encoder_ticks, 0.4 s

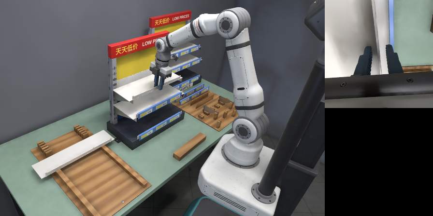R joints 13 21 105 4 53 -93, 559 -100 285, 4 5 -100, -98 21 -3, 24. Torso joints 450. Base. Camera -20 883 937, 40 -72 -57, -84 -53 8
2194,2289,3238,2094,2646,989,24,450,0,0,2048

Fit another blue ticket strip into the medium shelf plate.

2199,2278,3226,2093,2668,985,24,450,0,0,2048
